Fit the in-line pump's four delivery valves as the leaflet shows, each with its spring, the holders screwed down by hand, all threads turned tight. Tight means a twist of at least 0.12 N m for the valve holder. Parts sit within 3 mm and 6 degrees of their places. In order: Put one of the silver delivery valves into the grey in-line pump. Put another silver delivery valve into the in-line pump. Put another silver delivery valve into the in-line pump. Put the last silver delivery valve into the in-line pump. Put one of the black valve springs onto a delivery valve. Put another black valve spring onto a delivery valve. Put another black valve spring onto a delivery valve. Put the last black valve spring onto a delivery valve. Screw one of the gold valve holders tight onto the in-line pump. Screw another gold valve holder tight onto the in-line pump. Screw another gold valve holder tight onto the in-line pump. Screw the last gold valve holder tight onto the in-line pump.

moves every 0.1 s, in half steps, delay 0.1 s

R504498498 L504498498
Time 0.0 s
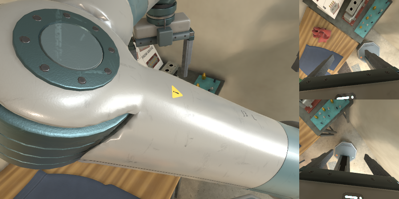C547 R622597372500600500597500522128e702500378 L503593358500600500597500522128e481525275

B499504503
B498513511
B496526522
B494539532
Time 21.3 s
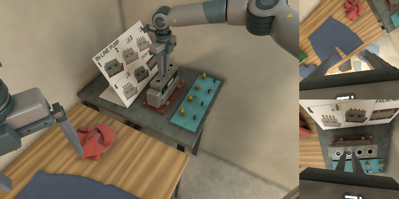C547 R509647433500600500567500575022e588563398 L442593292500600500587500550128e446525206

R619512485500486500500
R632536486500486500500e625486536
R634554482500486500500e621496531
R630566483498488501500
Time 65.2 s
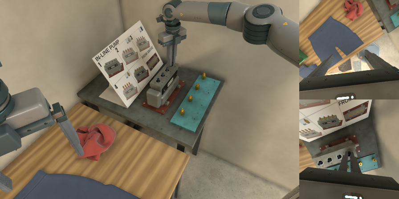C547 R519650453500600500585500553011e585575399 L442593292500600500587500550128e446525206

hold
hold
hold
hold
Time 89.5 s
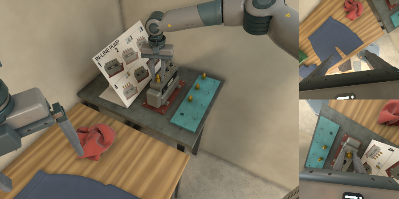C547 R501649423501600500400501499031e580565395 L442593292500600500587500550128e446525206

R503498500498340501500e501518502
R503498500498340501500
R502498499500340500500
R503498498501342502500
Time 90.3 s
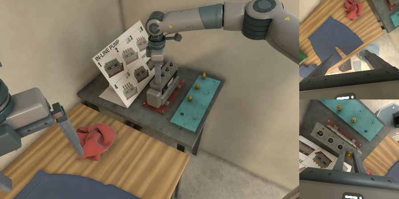C547 R501649423500600500518500402031e582570397 L442593292500600500587500550128e446525206

R504498499500344500500
R502498499500346500500
R502498499500348500500
R503498498500348500500e494512499
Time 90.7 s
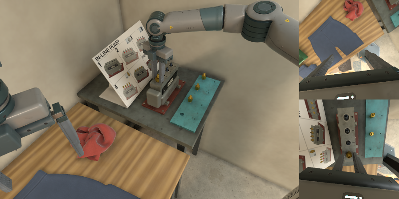C547 R501649423500600500586500448031e583572397 L442593292500600500587500550128e446525206

R504498499500348500500
R504498499500348500500
R503498498500350500500
R502498499500378500500
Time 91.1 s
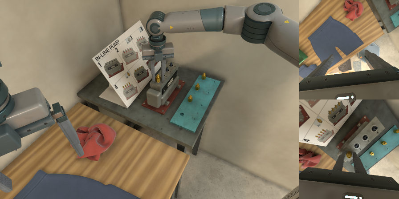C547 R501649423500600500596500528031e583574398 L442593292500600500587500550128e446525206

R502498499500422500469
hold
hold
R503498498
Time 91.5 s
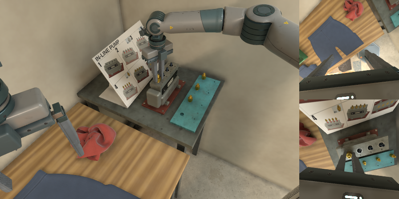C547 R501649423500600500581500559021e583574398 L442593292500600500587500550128e446525206

hold
hold
R503498498500546500500
R503498498500592500500
R503498498500628500500e491494494
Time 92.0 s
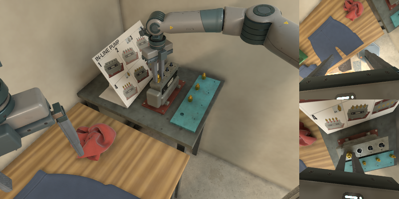C547 R501649423500600500587500549021e583574398 L442593292500600500587500550128e446525206

R503498498500644500500
R503498498500648500500
R503498498500650500500
R503498498500652500500e490490493
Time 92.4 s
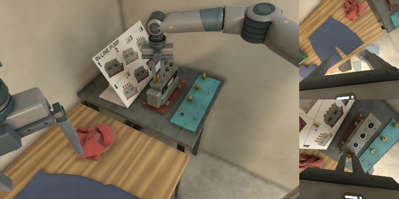C547 R501649423500600500597500475021e583573397 L442593292500600500587500550128e446525206

R503498498500652500500
R503498498500654500500
R503498498500656500500
R503498498500658500500
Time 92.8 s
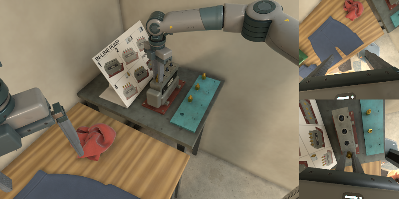C547 R501649423500600500546500411021e582570397 L442593292500600500587500550128e446525206

R503498498500658500500
R503498498500658500500e491486492
R503498498500658500500
R502498499500660500500
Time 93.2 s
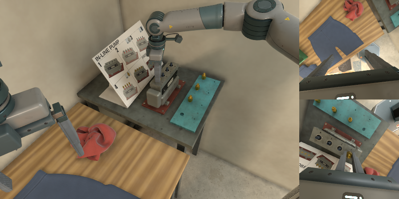C547 R501649423500600500463500407021e582568396 L442593292500600500587500550128e446525206

R502498499500660500500
R502498499500660500500
R502498499500658500500
R502498499500658500500
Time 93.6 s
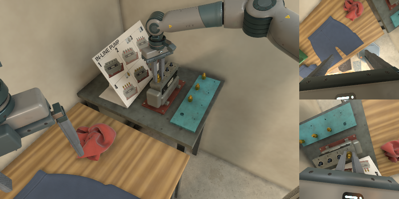C547 R501649423500600500409500459021e581566395 L442593292500600500587500550128e446525206

R503498498500660500500e486482488
R503498498500660500500
R503498498500660500500
R503498498500658500500
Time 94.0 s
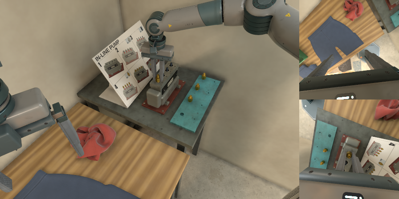C547 R501649423500600500415500553021e579562394 L442593292500600500587500550128e446525206

R503498498500658500500
R503498498500628500500
R503498498500582500510
R503498498500540500500
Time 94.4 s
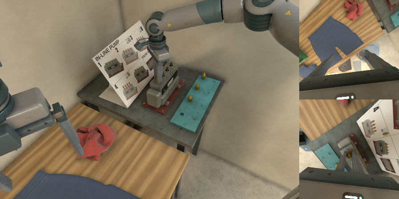C547 R501649423500600500478500598021e578559392 L442593292500600500587500550128e446525206

hold
hold
hold
hold
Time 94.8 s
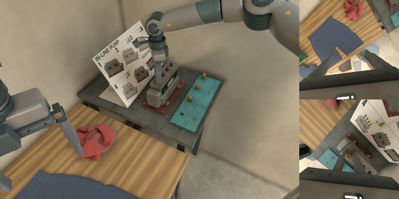C547 R501649423500600500489500599031e578559392 L442593292500600500587500550128e446525206

hold
R504498499500492500500
R504498499500452500500
R503498500500406500500
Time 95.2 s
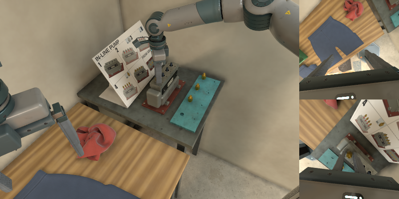C547 R501649423500600500483500598031e578559392 L442593292500600500587500550128e446525206

R503498500500368500500
R503498500501350502500
R503498498501344502500
R503498498500342500500
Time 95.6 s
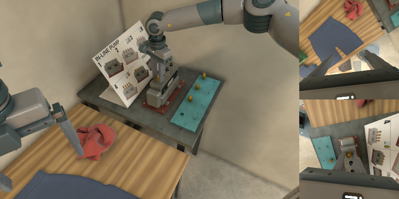C547 R501649423500600500427500568031e579562394 L442593292500600500587500550128e446525206

R503498498500342500500e498522504
R504498499500342500500
R504500499500342500500
R502498499500340500500
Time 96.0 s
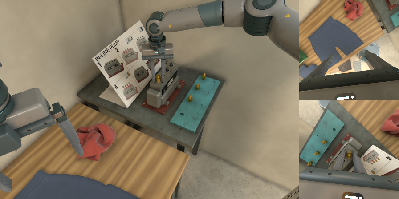C547 R501649423500600500401500488031e580565395 L442593292500600500587500550128e446525206

R502498499500340500500
R502498499500340500500
R503498498500342500500
R504498499500342500500
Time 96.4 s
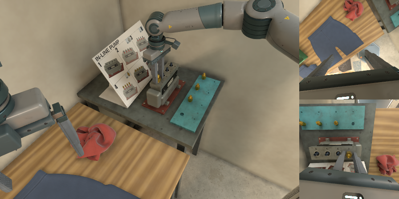C547 R501650423501600500455500411031e581569396 L442593292500600500587500550128e446525206

R504498499498340501500
R504498499498340501500e498516501
R504498499500344500500
R503498500500346500500
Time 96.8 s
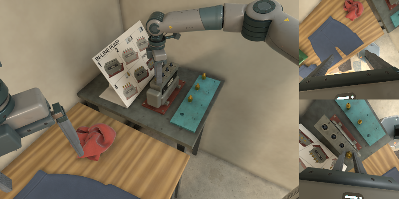C547 R501650423500600500529500404031e582571397 L442593292500600500587500550128e446525206

R503498498500348500500
R503498500500348500500
R503498498500348500500
R504498499500348500500
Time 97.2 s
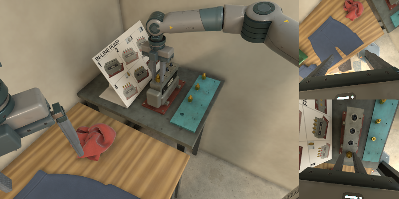C547 R501649423500600500590500457031e582572397 L442593292500600500587500550128e446525206

R503498498500348500500
R502498499500348500500
R502498499500378500500
R503498498500422500469
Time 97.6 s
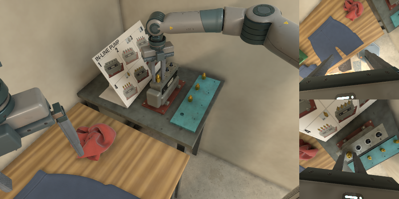C547 R501649423500600500589500545031e583575398 L442593292500600500587500550128e446525206

hold
R504498499
hold
hold
